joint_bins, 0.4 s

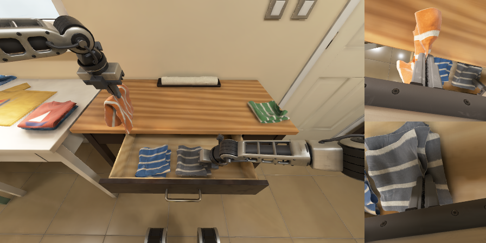R joints 58 40 -101 101 -133 44 79, 406 -96 686, 25 31 -92, 0 -95 -32, 2. L joints 111 49 -109 96 -89 73 47, 528 245 986, 29 0 -96, 0 -100 0, 3. Torso joints 384. Base. Head 0 46. Camera 121 0 1259, 70 0 -72, 0 -100 0

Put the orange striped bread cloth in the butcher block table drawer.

129 148 119 122 167 68 92 13 128 128 128 128 128 128 128 6 128 128 128 128 128 128
